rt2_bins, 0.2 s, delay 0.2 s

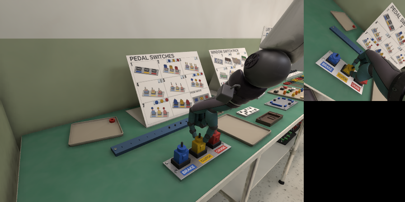R 361 -218 67, 0 1 -100, 96 -28 0, 7, tips 13 32 125, 17 63 125, 6 45 70, -10 42 62, -21 41 56. Base. Camera 265 191 330, 50 -78 -36, -84 -54 0

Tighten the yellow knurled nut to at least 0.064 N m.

0 128 128 128 128 128 128 218 128 124 128 127 131 128 128 128 128 128 128 128 128 128 128 128 128 128
